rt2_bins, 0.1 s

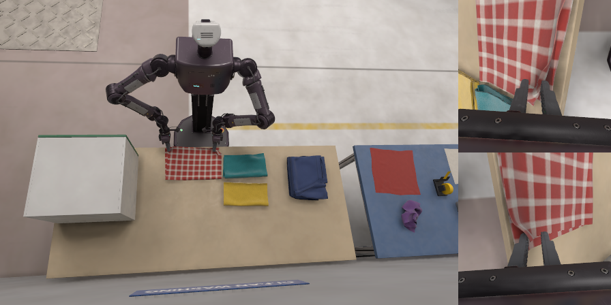R 324 -231 859, 58 14 -80, 81 0 59, 19. L 324 76 860, 59 -10 -80, -81 0 -59, 18. Base. Camera 987 -37 2686, -33 11 -94, 4 99 10

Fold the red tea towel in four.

0 128 128 128 128 128 128 211 128 128 128 128 128 128 212 128 128 128
